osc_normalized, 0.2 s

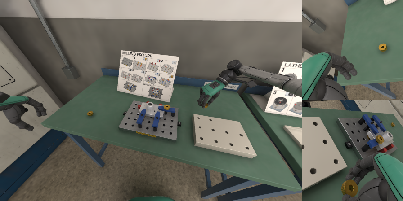R 538 -325 81, 0 0 -100, -28 96 0, 23, tips 14 28 124, 24 66 126, 6 67 125, -10 42 56, -22 41 51. L 378 420 171, 0 0 -100, -98 -18 0, 50, tips 15 -15 125, 23 -79 126, 6 -79 125, -10 -40 66, -21 -39 60. Base. Head -2 35. Camera 130 -3 472, 75 -2 -66, -3 -100 0

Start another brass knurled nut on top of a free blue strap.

[-0.066, 0.226, 0.037, -0.005, 0.004, 0.432, 0.82, 0.000, 0.000, 0.000, 0.000, 0.000, 0.000, 0.000, 0.000, 0.000, 0.000, 0.000, 0.000, 0.000, 0.000, 0.000, 0.000, 0.000, 0.000, 0.000, 0.000, 0.000, -0.03, 0.000, 0.000, 0.000, 0.000, 0.000, 0.000, 0.000, 0.000, 0.000, 0.000, 0.000, 0.000, 0.000, 0.000, 0.000, 0.000, 0.000, 0.000, 0.000, 0.000]
